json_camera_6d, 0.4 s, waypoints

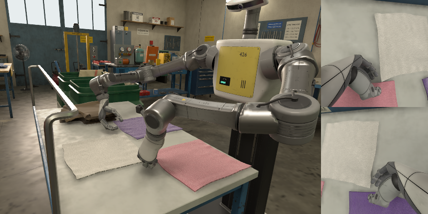R -221 86 1090, 82 58 1, -58 82 -5, 30, tips 15 28 134, 25 74 136, 7 74 135, -11 74 131. L -30 172 808, 20 30 93, 49 -86 17, 30, tips 15 -27 134, 25 -73 135, 7 -74 135, -12 -74 131. Base. Camera 1236, 4 -96 -26
{"right": {"position": [-0.221, 0.086, 1.090], "rotation": [0.035, -0.031, -0.999, -0.577, 0.815, -0.046], "gripper": 0.030, "thumb": [0.015, 0.028, 0.134], "index": [0.025, 0.074, 0.136], "middle": [0.007, 0.074, 0.135], "ring": [-0.011, 0.074, 0.131]}, "left": {"position": [-0.030, 0.172, 0.808], "rotation": [-0.849, -0.421, 0.319, 0.488, -0.856, 0.171], "gripper": 0.030, "thumb": [0.015, -0.027, 0.134], "index": [0.025, -0.073, 0.135], "middle": [0.007, -0.074, 0.135], "ring": [-0.012, -0.074, 0.131]}, "base": [0.000, 0.000, 0.000]}

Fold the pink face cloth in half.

{"right": {"position": [-0.142, 0.059, 0.985], "rotation": [0.297, 0.031, -0.954, -0.804, 0.546, -0.233], "gripper": 0.051, "thumb": [0.013, 0.017, 0.134], "index": [0.025, 0.084, 0.136], "middle": [0.007, 0.084, 0.135], "ring": [-0.011, 0.085, 0.131]}, "left": {"position": [0.037, 0.145, 0.720], "rotation": [-0.720, -0.428, 0.546, 0.678, -0.599, 0.425], "gripper": 0.051, "thumb": [0.014, -0.017, 0.134], "index": [0.025, -0.085, 0.135], "middle": [0.007, -0.084, 0.135], "ring": [-0.012, -0.086, 0.131]}, "base": [0.000, 0.000, 0.000]}
